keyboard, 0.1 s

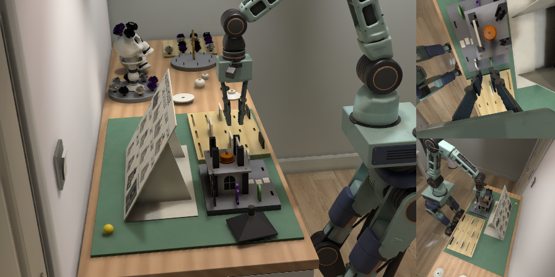R 50 727 1649, -1 100 0, -99 -1 -12, 22. Base. Camera 918, -2 43 90, 100 4 0

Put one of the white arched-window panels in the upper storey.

> a2 f7 w21
